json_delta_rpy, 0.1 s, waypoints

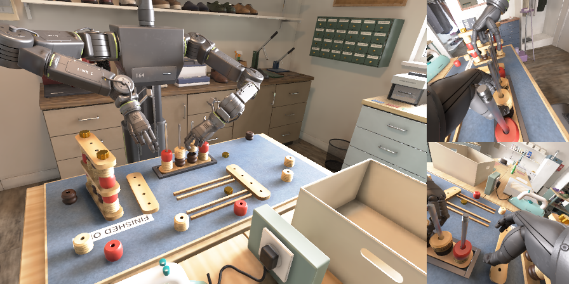R 449 -131 147, 3 30 -95, 100 -9 0, 57, tips 13 4 104, 20 74 105, 5 73 105, -8 34 55, -18 32 50. L 431 26 106, -44 -12 -89, -27 96 0, 32, tips 12 -16 104, 20 -61 106, 4 -60 105, -9 -36 47, -18 -35 43. Base. Camera 1161 -347 526, -75 48 -45, 51 86 5

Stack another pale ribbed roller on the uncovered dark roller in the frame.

{"right": {"position": {"x": -0.1, "y": 0.1, "z": 0.1}, "grip": 0.72, "thumb": {"thumb_x": 0.1, "thumb_y": -0.6, "thumb_z": 0.1}, "index": {"index_x": 0.0, "index_y": -0.7, "index_z": -0.1}, "middle": {"middle_x": -0.1, "middle_y": -0.5, "middle_z": 0.0}, "ring": {"ring_x": 0.0, "ring_y": 0.3, "ring_z": -0.5}, "little": {"little_x": 0.2, "little_y": 0.0, "little_z": 0.1}}, "left": {"position": {"x": 2.1, "y": 0.6, "z": 1.4}, "rotation": {"roll": -0.5, "pitch": -0.1, "yaw": 0.0}, "grip": 0.42, "thumb": {"thumb_x": 0.0, "thumb_y": 1.0, "thumb_z": 0.0}, "index": {"index_x": 0.0, "index_y": -0.7, "index_z": -0.2}, "middle": {"middle_x": 0.0, "middle_y": -2.0, "middle_z": 0.0}, "ring": {"ring_x": -0.2, "ring_y": -0.2, "ring_z": -0.1}, "little": {"little_x": 0.6, "little_y": 0.7, "little_z": 0.9}}, "base": {"forward": -0.3, "left": -0.3, "turn_left": 0.0}}
